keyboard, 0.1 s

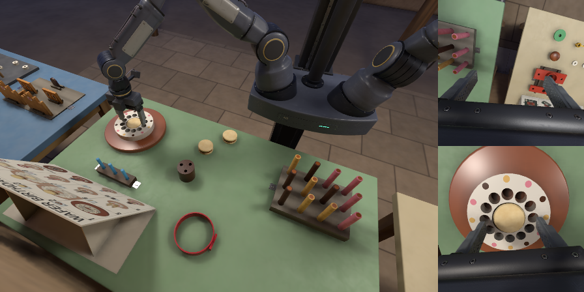R -316 589 597, 0 100 0, 96 0 -29, 82. L 581 354 231, 0 100 0, 96 0 -28, 110. Base. Camera 659, 2 78 62, 100 -3 0

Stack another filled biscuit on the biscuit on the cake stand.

R> d14 r4 s4
